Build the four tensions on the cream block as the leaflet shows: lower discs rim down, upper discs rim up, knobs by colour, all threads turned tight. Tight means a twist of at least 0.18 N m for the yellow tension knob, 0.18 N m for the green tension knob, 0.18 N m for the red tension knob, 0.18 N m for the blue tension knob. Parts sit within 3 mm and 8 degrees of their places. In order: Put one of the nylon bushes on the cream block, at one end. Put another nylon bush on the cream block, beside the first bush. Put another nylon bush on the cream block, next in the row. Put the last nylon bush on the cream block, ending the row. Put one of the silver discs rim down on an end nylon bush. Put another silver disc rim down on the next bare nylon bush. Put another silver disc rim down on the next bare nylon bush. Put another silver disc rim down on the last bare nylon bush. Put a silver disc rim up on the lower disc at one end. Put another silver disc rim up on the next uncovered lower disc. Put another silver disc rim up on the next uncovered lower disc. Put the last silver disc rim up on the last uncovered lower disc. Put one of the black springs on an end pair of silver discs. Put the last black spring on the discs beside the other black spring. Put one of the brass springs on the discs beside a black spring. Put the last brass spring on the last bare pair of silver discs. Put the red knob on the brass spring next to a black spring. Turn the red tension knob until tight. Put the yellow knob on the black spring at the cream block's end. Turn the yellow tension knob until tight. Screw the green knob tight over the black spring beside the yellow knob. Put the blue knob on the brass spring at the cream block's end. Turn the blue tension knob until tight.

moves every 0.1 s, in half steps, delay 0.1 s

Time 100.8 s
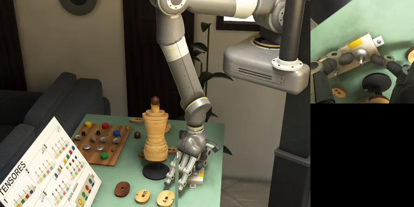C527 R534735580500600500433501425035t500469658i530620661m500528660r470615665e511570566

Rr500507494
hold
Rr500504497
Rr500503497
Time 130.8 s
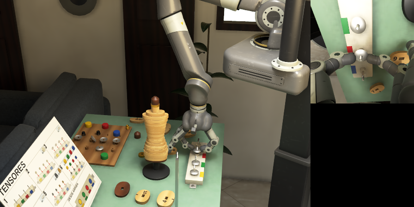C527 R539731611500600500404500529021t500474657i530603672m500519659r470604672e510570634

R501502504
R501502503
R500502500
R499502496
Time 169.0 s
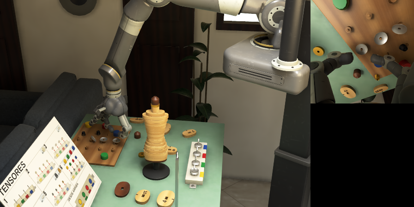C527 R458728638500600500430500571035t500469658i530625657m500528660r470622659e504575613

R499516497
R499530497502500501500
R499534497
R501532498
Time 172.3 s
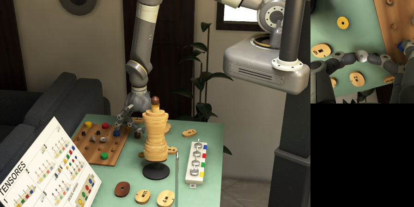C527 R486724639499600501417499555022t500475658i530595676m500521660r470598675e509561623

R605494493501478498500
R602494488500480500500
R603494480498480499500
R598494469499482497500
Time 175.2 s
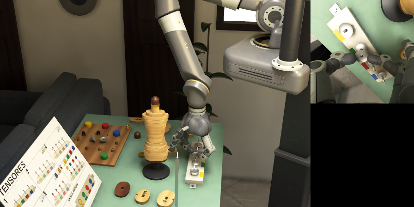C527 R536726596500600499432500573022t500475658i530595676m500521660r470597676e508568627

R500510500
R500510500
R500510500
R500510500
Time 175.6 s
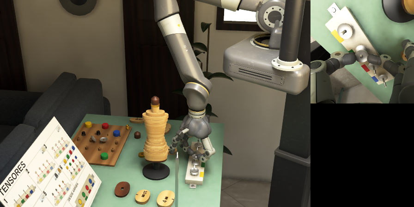C527 R536729596500600499432500573022t500475658i530595676m500521660r470597676e507570627

R500510500
R500510500
R500510500e499514504
R502510501e499514508
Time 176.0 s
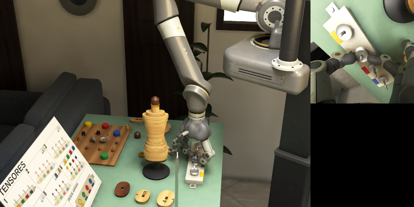C527 R536731595500600499432500573022t500475658i530595676m500521660r470597676e507573628

R502508501e500512506
R500504500e499504502
R500502500e500504500
Re500502500
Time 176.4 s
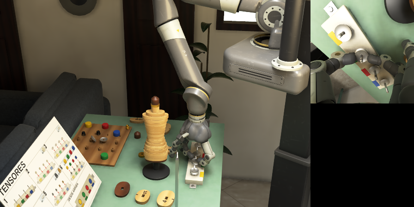C527 R536733595500600499432500573022t500475658i530595676m500521660r470597676e507575629

hold
Rt500502499m500496498r500499500
Rt500501500m500498500
Rt500499500m500501500r500501500
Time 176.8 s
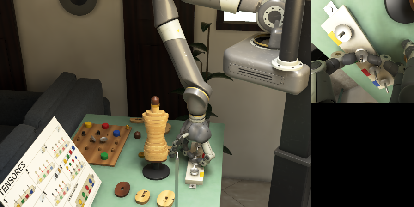C527 R536733595500600499432500573022t500475658i530595676m500521660r470597676e507575629

Rt500498500m500502500r500501500
Rt500496500m500504500
Rt500494500i500507497m500507500r500506497
Ri500518490r500515491
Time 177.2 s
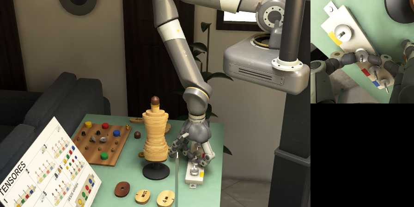C527 R536733595500600499432500573025t500474658i530595676m500522660r470597676e507575629

Ri500520488r500520487
Ri500518488r500518487
Ri500514490r500513490
Ri500510492r500509493
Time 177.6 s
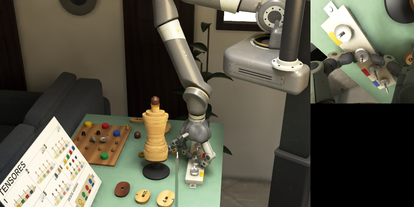C527 R536733595500600499432500573035t500469658i530614665m500528660r470615665e507575629

Ri500506495
Ri500502498r500503498
hold
R500496500i500505496
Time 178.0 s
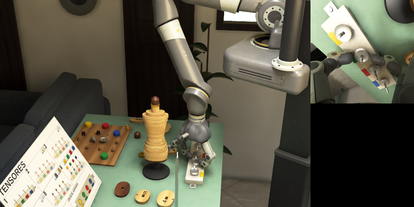C527 R536733595500600500432500573036t500469658i530621660m500528660r470624657e507575629

R500482500r500502498
R501468503i500503497
R507458509500496500500
R512454521500488500500
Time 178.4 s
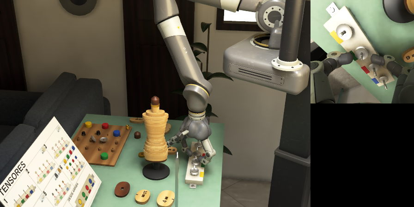C527 R536729596500600499432500573036t500469658i530625657m500528660r470623659e508571628

R519468543500478500500
R521488565501474498500
R510504584501480498500
R491510595500490500500
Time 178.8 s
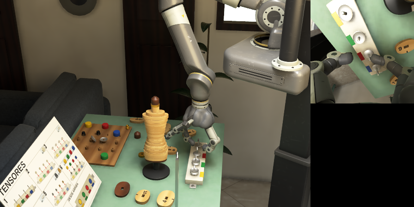C527 R540722605500600500422500562036t500469658i530625657m500528660r470623659e512563633

R467510592500508500500
R447508581500526500500
R436504564500534500500
R431502550500536500500
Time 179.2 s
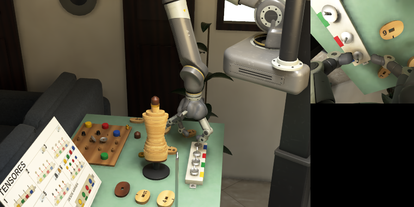C527 R534724624500600499425500566036t500469658i530625657m500528660r470623659e518560645

R429502538502536501500
R427502531502536501500
R427502525500536500500
R427502520500536500500
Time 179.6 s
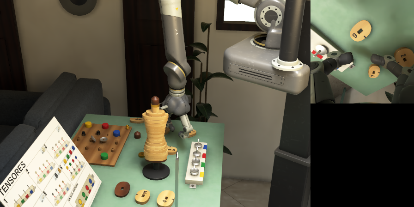C527 R518725634500600500446500584036t500469658i530625657m500528660r470623659e518557643

R424502515502536501500
R423502513502534501500
R422500510500534500500
R423500508500536500500
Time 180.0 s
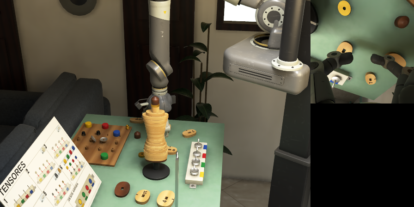C527 R501725637500600500472500596036t500469658i530625657m500528660r470623659e513558631

R423500508502536501500
R421500506502534501500
R420498505502534501500
R421498506502536501500
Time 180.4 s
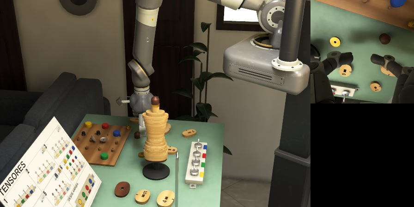C527 R484725639500600499499501600036t500469658i530625657m500528660r470623659e507563615

R420498503500536500500
R420500503500534500500
R420502505502534501500
R422502504501534503500
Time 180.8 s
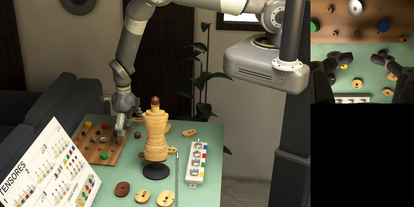C527 R466725640501600499527501596036t500469658i530625657m500528660r470623659e503573602

R427504503501532503500
R433508503502530501500
R451512501500522500500
R468514501499514502500
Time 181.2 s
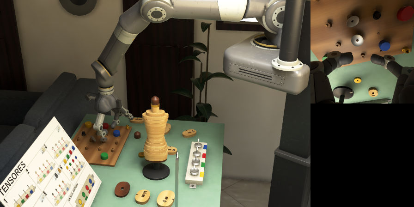C527 R450726641501600500551500586036t500469658i530625657m500528660r470623659e502586597

R485510501
hold
hold
hold
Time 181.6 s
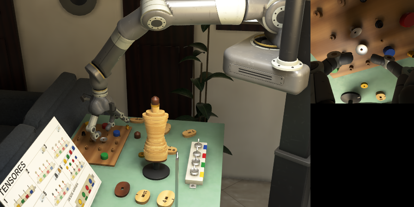C527 R445728641500600500556500583036t500469658i530625657m500528660r470623659e501590598

R499514502
R499530502502500501500
R499536502
R499532502
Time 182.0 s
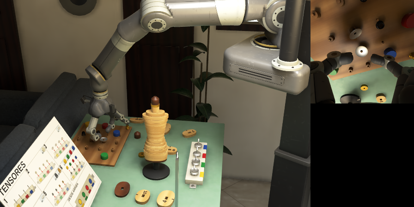C527 R445732641500600500556500583036t500469658i530625657m500528660r470623659e501593598

R502520501
R500506500499500502500
hold
hold
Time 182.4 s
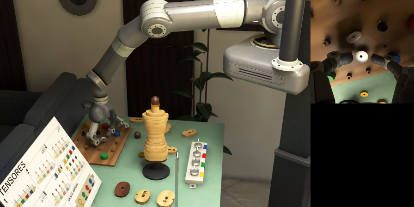C527 R445736641500600500556500583036t500469658i530625657m500528660r470623659e501597599

Rt500505500m500496500r500502498
Rm500495500
Rt500505500
Rt500504500m500495500
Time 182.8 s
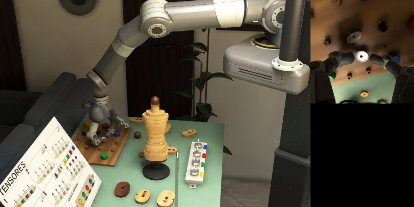C527 R445736641500600500556500583029t500472658i530625657m500525660r470622659e501597599

Rm500495500
Rt500498500m500495500
R502500501t500499499m500499499
Rt500501498i500496503m500497498r500500499
Rt500503498i500493506m500497498r500496503
